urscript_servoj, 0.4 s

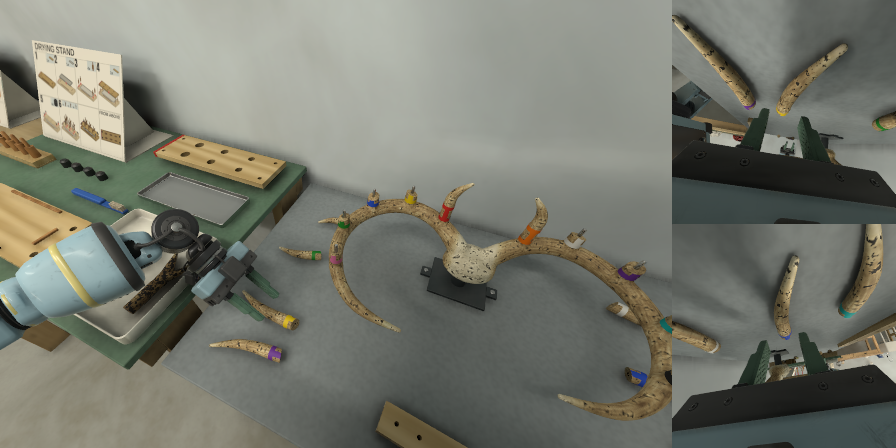R joints 124 103 -126 81 -33 70 -113, 316 -572 50, 31 68 -66, -91 40 -1, 41. L joints 84 46 -70 93 -67 72 -80, 457 138 49, -30 -68 -67, 91 -40 0, 41. Torso joints 391. Base. Head 0 46. Camera 201 0 536, 70 0 -72, 0 -100 0
servoj([2.1689, 1.7992, -2.2006, 1.4070, -0.5834, 1.2194, -1.9749]) # right
rq_move(159) # right
servoj([1.4582, 0.7996, -1.2283, 1.6192, -1.1608, 1.2544, -1.3967]) # left
rq_move(159) # left
set_torso([0.391])
set_base([0.000, 0.000, 0.0000])
set_head([-0.0016, 0.7984])

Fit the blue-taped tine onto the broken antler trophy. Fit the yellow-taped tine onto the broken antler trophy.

servoj([2.1211, 1.7746, -2.2176, 1.4452, -0.5413, 1.1346, -1.9902]) # right
servoj([1.4341, 0.7745, -1.2421, 1.6195, -1.1850, 1.2200, -1.3927]) # left
set_base([0.000, 0.000, -0.0001])
